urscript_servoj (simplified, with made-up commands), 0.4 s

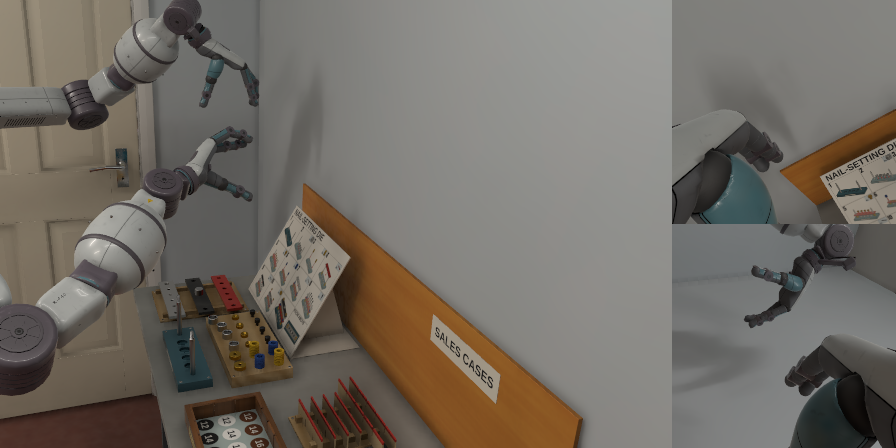R joints 44 50 -32 122 -4 -20 25, 741 -161 476, 95 11 -29, 16 64 75, 119, tips 21 -14 152, 30 130 154, 6 130 155. L joints 93 29 -47 90 50 -103 41, 800 131 587, 0 0 -100, -100 0 0, 119, tips 22 14 152, 30 -130 154, 6 -130 154. Torso joints 546. Base. Camera 236 -1608 888, 44 83 -34, 89 -45 5
right: servoj([0.7599, 0.8720, -0.5666, 2.1227, -0.0744, -0.3557, 0.4287])
right: rq_move(0)
right: set_thumb([0.021, -0.014, 0.152])
right: set_index([0.030, 0.130, 0.154])
right: set_middle([0.006, 0.130, 0.155])
left: servoj([1.6266, 0.4977, -0.8145, 1.5680, 0.8672, -1.7997, 0.7132])
left: rq_move(0)
left: set_thumb([0.022, 0.014, 0.152])
left: set_index([0.030, -0.130, 0.154])
left: set_middle([0.006, -0.130, 0.154])
set_torso([0.546])
set_base([0.000, 0.000, 0.0000])

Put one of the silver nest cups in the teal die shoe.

right: servoj([0.8390, 0.7149, -0.6110, 2.1544, 0.0771, -0.7458, 0.3945])
set_base([0.000, 0.000, -0.0001])
